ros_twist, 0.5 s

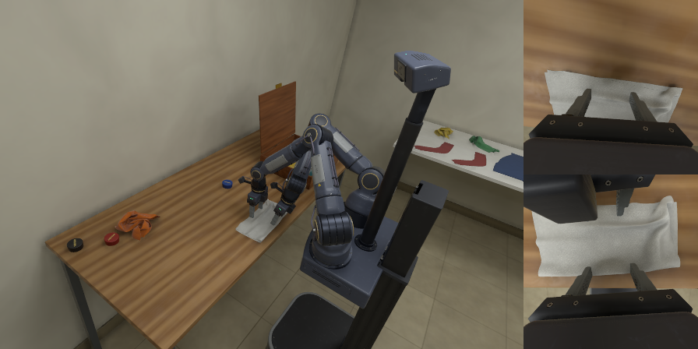R 368 24 40, 25 3 -97, 10 -100 0, 70. L 471 51 41, -2 0 -100, 9 -100 0, 70. Base. Camera -139 1032 1006, 44 -71 -55, -81 -58 11

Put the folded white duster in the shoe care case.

right_twist: {linear: {x: 0.005, y: 0.015, z: -0.026}, angular: {x: 0.00, y: 0.00, z: 0.00}}
right_gripper: {position: 0.070}
left_twist: {linear: {x: -0.003, y: -0.019, z: -0.027}, angular: {x: 0.00, y: 0.00, z: 0.00}}
left_gripper: {position: 0.070}
cmd_vel: {linear: {x: 0.000, y: 0.000}, angular: {z: 0.000}}
